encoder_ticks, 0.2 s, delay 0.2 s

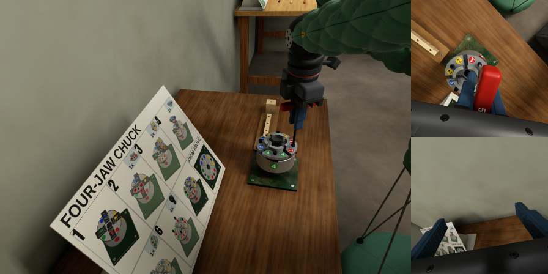R joints 56 76 3 131 -102 82 57, 551 -456 1308, 94 16 -29, 4 -93 -37, 110. L joints 137 23 -116 123 126 -65 96, 531 -36 999, 0 0 -100, -24 97 0, 15. Torso joints 480. Camera 711 543 1416, 6 -79 -61, -100 -2 -8
2684,2914,2082,3534,885,2983,2702,110,3611,2311,724,3453,3481,1303,3137,15,480

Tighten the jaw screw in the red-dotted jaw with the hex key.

2692,2914,2074,3533,885,2984,2702,110,3692,2270,640,3453,3554,1375,3538,0,479
